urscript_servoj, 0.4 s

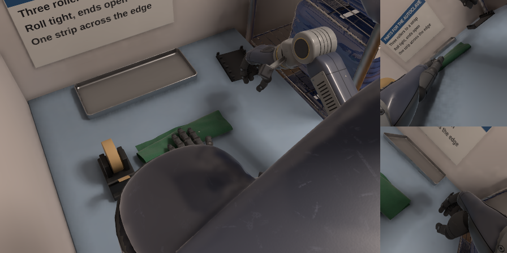R joints -3 13 5 104 9 -76 -13, 514 -177 939, 8 2 -100, 98 20 8, 24, tips 15 27 124, 24 66 125, 6 66 125, -10 40 66, -22 39 59. L joints -26 -14 -17 93 -66 -43 76, 413 37 818, 44 0 -90, -90 1 -44, 30, tips 55 -104 74, 27 -144 97, 4 -154 102, -18 -145 98, -40 -123 85. Torso joints 659. Base. Camera -54 265 1643, 57 -25 -78, -44 -90 -3
servoj([-0.0449, 0.2284, 0.0799, 1.8137, 0.1484, -1.3276, -0.2240]) # right
rq_move(192) # right
set_thumb([0.015, 0.027, 0.124]) # right
set_index([0.024, 0.066, 0.125]) # right
set_middle([0.006, 0.066, 0.125]) # right
set_ring([-0.010, 0.040, 0.066]) # right
set_little([-0.022, 0.039, 0.059]) # right
servoj([-0.4508, -0.2503, -0.2893, 1.6164, -1.1549, -0.7427, 1.3312]) # left
rq_move(176) # left
set_thumb([0.055, -0.104, 0.074]) # left
set_index([0.027, -0.144, 0.097]) # left
set_middle([0.004, -0.154, 0.102]) # left
set_ring([-0.018, -0.145, 0.098]) # left
set_little([-0.040, -0.123, 0.085]) # left
set_torso([0.659])
set_base([0.000, 0.000, 0.0000])

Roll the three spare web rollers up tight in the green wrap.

servoj([-0.0445, 0.2298, 0.0801, 1.8112, 0.1487, -1.3274, -0.2245]) # right
set_ring([-0.010, 0.040, 0.065]) # right
set_little([-0.021, 0.039, 0.059]) # right
servoj([-0.4687, -0.3183, -0.3273, 1.6366, -1.2347, -0.7762, 1.4188]) # left
rq_move(179) # left
set_index([0.027, -0.144, 0.096]) # left
set_middle([0.004, -0.155, 0.100]) # left
set_ring([-0.017, -0.144, 0.098]) # left
set_little([-0.040, -0.122, 0.086]) # left
set_base([0.000, 0.000, -0.0001])
